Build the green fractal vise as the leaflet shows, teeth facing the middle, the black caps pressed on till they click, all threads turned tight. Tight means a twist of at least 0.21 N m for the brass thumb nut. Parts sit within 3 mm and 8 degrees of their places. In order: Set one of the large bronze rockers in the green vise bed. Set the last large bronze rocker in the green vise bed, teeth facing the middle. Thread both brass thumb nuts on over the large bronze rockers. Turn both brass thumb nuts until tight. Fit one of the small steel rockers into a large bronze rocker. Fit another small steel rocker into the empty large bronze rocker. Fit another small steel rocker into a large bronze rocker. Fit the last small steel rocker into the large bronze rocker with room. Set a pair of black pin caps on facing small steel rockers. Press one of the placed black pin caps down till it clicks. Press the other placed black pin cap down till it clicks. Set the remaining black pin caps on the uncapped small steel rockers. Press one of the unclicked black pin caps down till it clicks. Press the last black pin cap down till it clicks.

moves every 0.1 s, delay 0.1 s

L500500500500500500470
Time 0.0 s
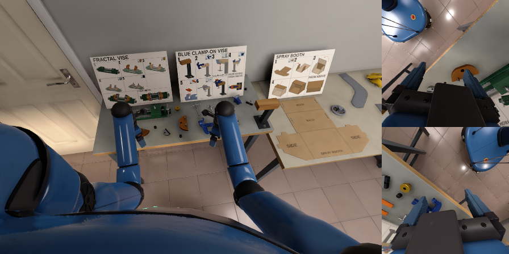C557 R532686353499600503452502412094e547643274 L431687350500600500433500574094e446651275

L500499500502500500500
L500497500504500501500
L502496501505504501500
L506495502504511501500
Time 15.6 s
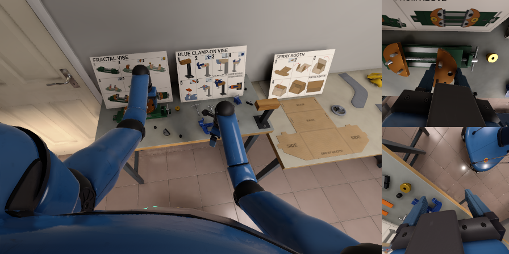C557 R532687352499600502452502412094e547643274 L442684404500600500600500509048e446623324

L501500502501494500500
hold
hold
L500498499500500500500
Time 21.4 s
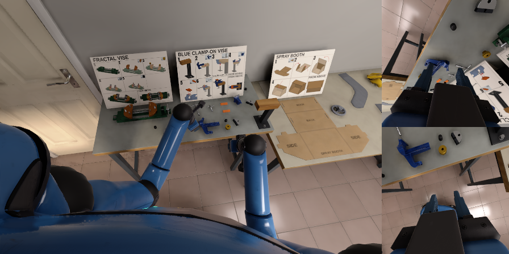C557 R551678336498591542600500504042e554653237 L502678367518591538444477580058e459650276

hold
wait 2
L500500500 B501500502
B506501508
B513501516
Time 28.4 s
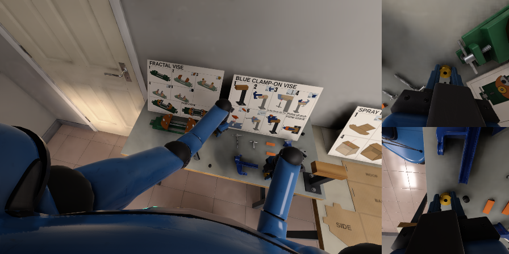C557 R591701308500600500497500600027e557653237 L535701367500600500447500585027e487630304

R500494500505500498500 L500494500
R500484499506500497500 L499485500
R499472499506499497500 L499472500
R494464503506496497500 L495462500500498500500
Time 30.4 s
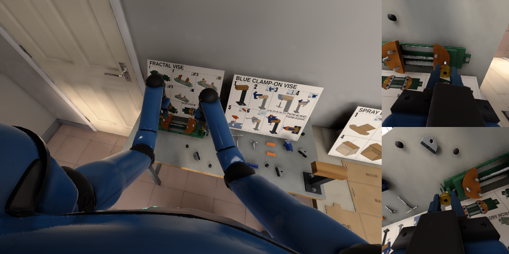C557 R511680367500600501407500538027e536629291 L460682383500600500405501531027e454639305

R472502522500483500500 L501500500
R484503514500488500500
R493503506500494500500
R498502502
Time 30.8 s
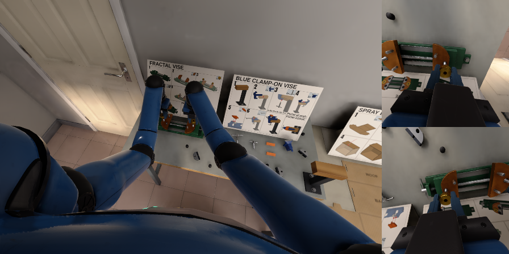C557 R502681374500600500402500520027e530619299 L460682383500600500405500531027e454639305

R500501500
R501500500
hold
hold
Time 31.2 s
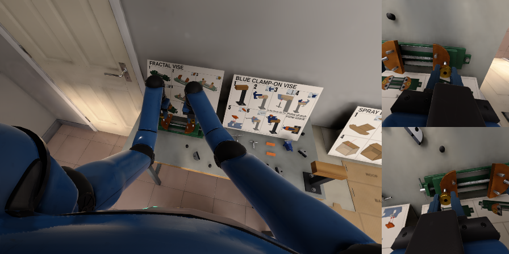C557 R502682374500600500402500520027e530619299 L460682383500600500405500531027e454639305

hold
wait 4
R500499498 L500500498501500500500
R500499498501500500500
R500500498 L501501498501500500500
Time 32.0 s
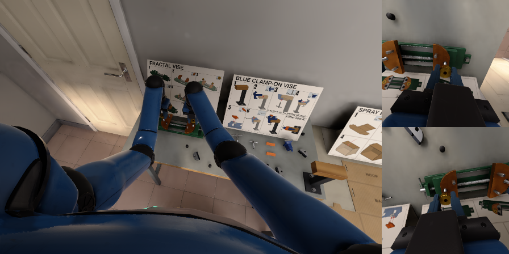C557 R502682373500600501402500520027e530620298 L460682383500600500405500531027e454639304

R500501499 L501501499
R500504499 L500503499
R500506500 L500505500
R500507500 L500507500
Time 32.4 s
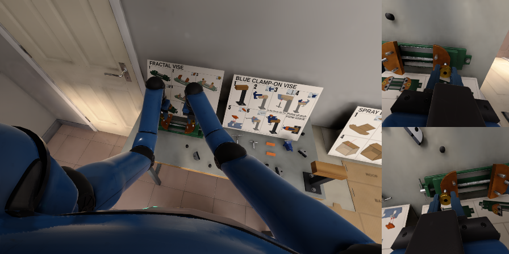C557 R502683373500600501402500520027e530620298 L460684383500600501405500531027e454640304

R500506500 L500507500
R500506500 L500505500
R500504500 L500503500
R500501500
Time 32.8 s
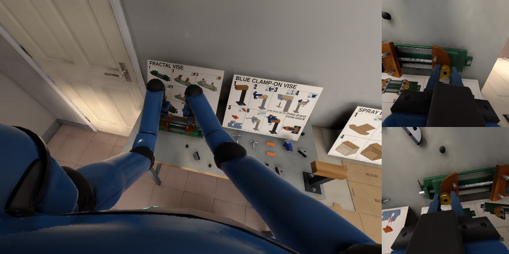C557 R502686373500600501402500520027e530620298 L460686383500600501405500531027e454640303

hold
hold
R500499501500524500500 L500501500500523500500
R500499501500547500500 L500501500500547500500
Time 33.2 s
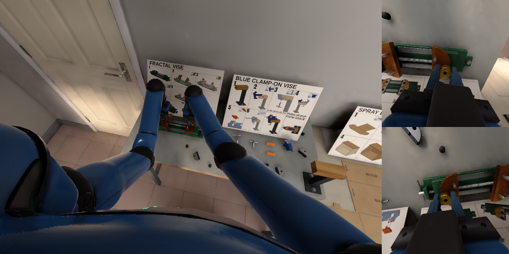C557 R502686373500600501403500525027e530620298 L460686383500600501407500536027e453640304

R500499501501554500500 L501501499500555500500
R500499501500555500500 L501501499500556500500
R501499501500555500500 L501501499500556500500
R501499501500555500500 L501501499500556500500
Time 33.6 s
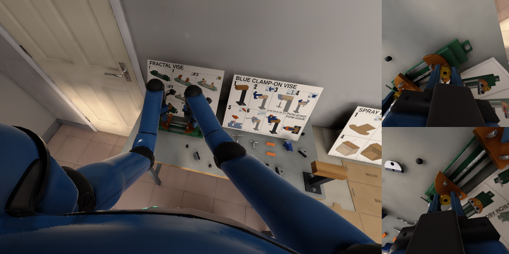C557 R502686373501600501453500588027e530619299 L460686383501600501464500593027e454640304

R501499501500556499500 L501501499500556501500
R501499500500556499500 L501501499500556501500
R501499500500555500500 L501501499500556500500
R501499500500555500500 L501501499500556500500
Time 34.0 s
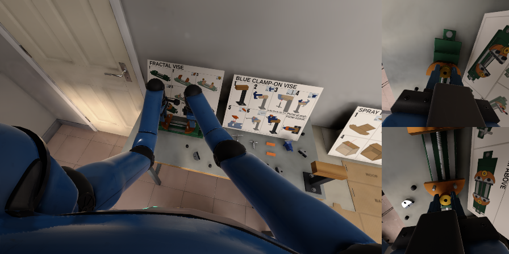C557 R502686373501600500536500593027e529618299 L460686383501600500546500589027e454639304

R501499500500556500500 L500501499500556500500
R501499500500556500500 L500501499500556500500
R501499499499555500500 L500501499500556501500
R501499499499555500500 L500501499500556501500
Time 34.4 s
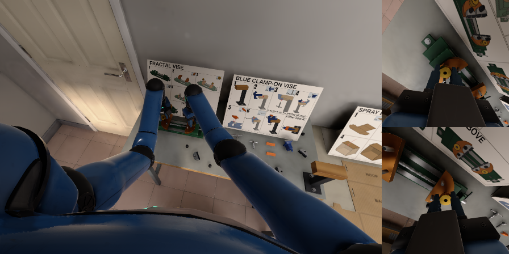C557 R502686374500600499594500535027e529618300 L460686383500600500597500524027e454639304

R501499499500555500500 L500501499500555500500
R501499499500556500500 L500501499500555501500
R500499499499556500500 L500501499500556501500
R500499499500555500500 L500501499500556500500
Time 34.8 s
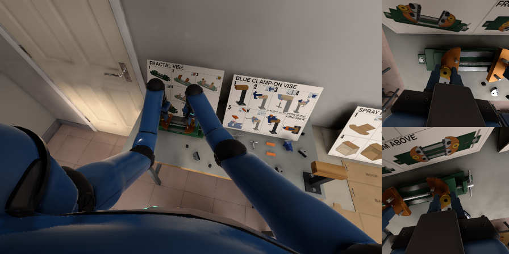C557 R502686374499600499588500452027e530618299 L460686383500600500582500443027e454639304

R500499499500555500500 L500501499500556501500
R500499499500555500500 L500501499500556501500
R500499499500555500500 L500501499500556500500
R500499499500555500500 L500501499500556500500
